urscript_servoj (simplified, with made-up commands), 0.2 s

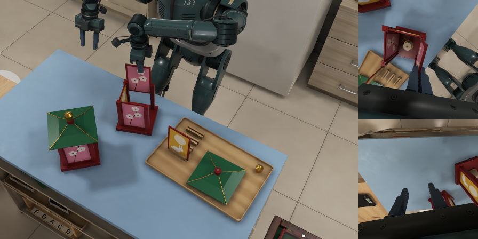R joints 99 75 -88 134 -95 82 -135, 386 -261 207, 33 9 -94, -25 97 0, 46. L joints 121 18 -106 99 -63 82 7, 411 30 251, 1 1 -100, -92 -39 -1, 3. Torso joints 374. Base. Camera 1278 724 1355, -53 -31 -79, -54 84 3
right: servoj([1.7311, 1.3135, -1.5319, 2.3344, -1.6533, 1.4311, -2.3545])
right: rq_move(148)
left: servoj([2.1053, 0.3204, -1.8506, 1.7260, -1.0919, 1.4241, 0.1280])
left: rq_move(247)
set_torso([0.374])
set_base([0.000, 0.000, 0.0000])

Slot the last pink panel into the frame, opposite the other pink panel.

left: servoj([2.0369, 0.3152, -1.8994, 1.7661, -1.1683, 1.3429, 0.1607])
left: rq_move(254)
set_base([0.000, 0.000, 0.0001])
